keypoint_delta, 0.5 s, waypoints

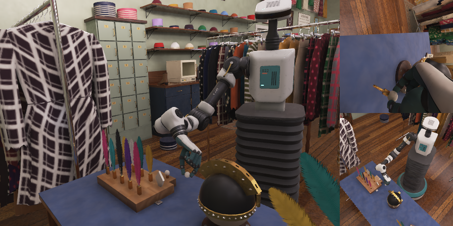R 47 407 811, -28 86 -42, 92 12 -38, 7, tips 15 33 124, 15 63 125, 7 45 62, -10 42 56, -22 41 51. Base. Camera 506, -1 21 98, 100 5 0

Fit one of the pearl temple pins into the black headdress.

R536485491520412395509407405t500507498i502492498m500500500r500500500l500501500 B500500500
